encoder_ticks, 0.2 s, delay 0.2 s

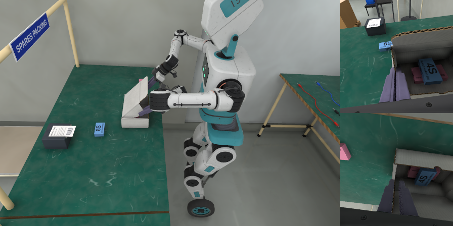R joints 84 47 -96 132 -136 79 85, 470 -142 126, 59 7 -80, -11 99 1, 13. L joints 91 13 -119 126 29 -100 131, 463 70 108, 81 11 -58, 14 -99 2, 2. Torso joints 364. Base. Camera 337 1004 927, -3 -76 -65, -99 -4 10
3009,2588,951,3550,498,2945,3010,13,3082,2199,689,3480,2375,906,3535,2,364,0,0,2048

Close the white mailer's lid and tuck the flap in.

3118,2548,1059,3517,831,3051,2941,13,3082,2199,689,3480,2373,905,3536,4,364,0,0,2048
